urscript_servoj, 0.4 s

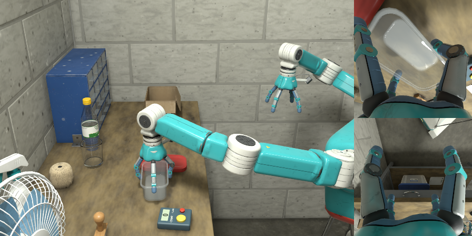R joints 118 26 -53 79 105 -113 -5, 421 13 158, 2 2 -100, -1 100 2, 126, tips 0 -73 123, 72 0 123, 0 72 123, -72 0 123. L joints 100 80 -80 43 -80 102 -146, 527 617 59, 0 -1 -100, -67 -74 0, 79, tips 0 50 123, 91 0 113, 0 -43 123, -89 0 114. Torso joints 217. Camera -250 1271 744, 65 -63 -43, -70 -71 -1
servoj([2.0532, 0.4510, -0.9212, 1.3873, 1.8331, -1.9690, -0.0794]) # right
rq_move(0) # right
set_thumb([0.000, -0.073, 0.123]) # right
set_index([0.072, 0.000, 0.123]) # right
set_middle([0.000, 0.072, 0.123]) # right
set_ring([-0.072, 0.000, 0.123]) # right
servoj([1.7442, 1.4028, -1.3983, 0.7585, -1.4022, 1.7718, -2.5526]) # left
rq_move(94) # left
set_thumb([0.000, 0.050, 0.123]) # left
set_index([0.091, 0.000, 0.113]) # left
set_middle([0.000, -0.043, 0.123]) # left
set_ring([-0.089, 0.000, 0.114]) # left
set_torso([0.217])

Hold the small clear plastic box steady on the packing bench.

servoj([2.0494, 0.5133, -1.0148, 1.4978, 1.7334, -1.6505, -0.1082]) # right
servoj([1.9072, 1.3263, -1.4774, 0.7469, -1.3857, 1.8532, -2.1484]) # left
rq_move(124) # left
set_thumb([0.000, 0.040, 0.123]) # left
set_index([0.085, 0.000, 0.117]) # left
set_middle([0.000, -0.027, 0.120]) # left
set_ring([-0.083, 0.000, 0.118]) # left
